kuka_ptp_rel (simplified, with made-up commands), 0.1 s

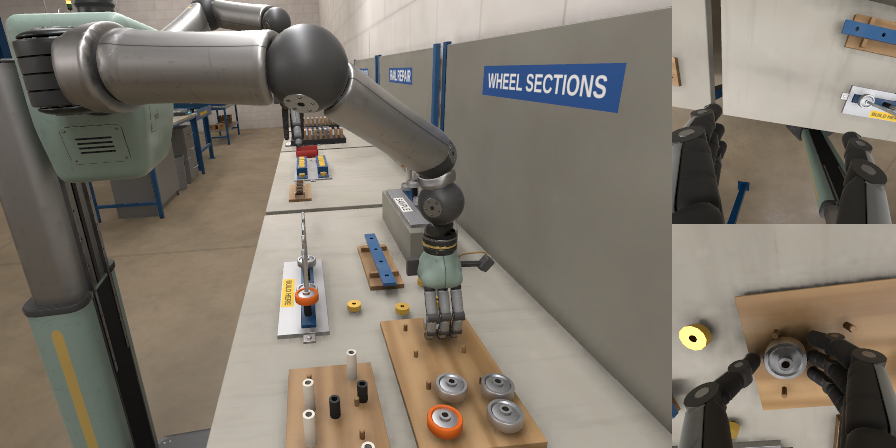R joints 91 29 -126 70 -56 12 -128, 616 -274 34, 0 0 -100, -13 -99 0, 52, tips 0 -36 145, 23 33 147, 0 34 147, -23 33 147. L joints 147 57 -140 126 -75 23 -121, 425 331 301, 0 0 -100, 0 -100 0, 126, tips 0 76 145, 23 -74 147, 0 -74 147, -23 -74 147. Torso joints 844. Base. Camera 332 -915 488, 15 93 -35, 98 -17 -5

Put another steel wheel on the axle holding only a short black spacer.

R: PTP_REL {A1 -0.14, A2 -0.15, A3 -0.05, A4 -0.36, A5 0.08, A6 0.12, A7 -0.13}
R: GRIP(47.5)
R: SET_thumb({thumb_x 0.0, thumb_y -4.9, thumb_z 2.0})
R: SET_index({index_x 0.0, index_y -0.3, index_z 1.0})
R: SET_middle({middle_x 0.0, middle_y 0.5, middle_z 1.0})
R: SET_ring({ring_x 0.0, ring_y -0.3, ring_z 1.0})
